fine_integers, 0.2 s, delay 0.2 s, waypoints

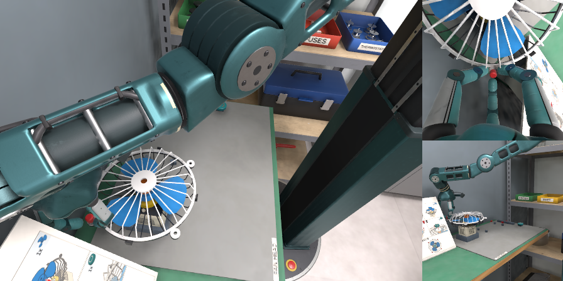R 548 263 148, 0 4 -100, -12 99 3, 22, tips 0 -19 152, 17 10 152, -17 10 152. Base. Camera 362 426 578, -6 -63 -77, -100 0 8
54774,26270,14780,-1850,31329,550,2172,0,-1859,15205,1696,979,15217,-1672,965,15205,0,0,0

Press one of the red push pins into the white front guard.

54714,26283,14755,-1856,31330,546,1346,0,-1463,15206,1296,779,15217,-1272,765,15205,31,0,1
